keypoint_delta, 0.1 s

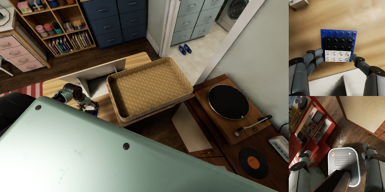R 208 904 -19, -14 81 57, 86 39 -34, 126, tips 0 -75 146, 12 74 147, -12 74 147. L -385 792 334, 1 100 0, -100 1 -1, 71, tips 0 45 145, 12 -43 146, -12 -43 146. Base. Camera 1669, 0 88 47, 100 0 0

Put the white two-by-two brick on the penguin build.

R500500500i500500500m500500500 L506485488496497512487503513t500499500i500500500m500500500 B500500500
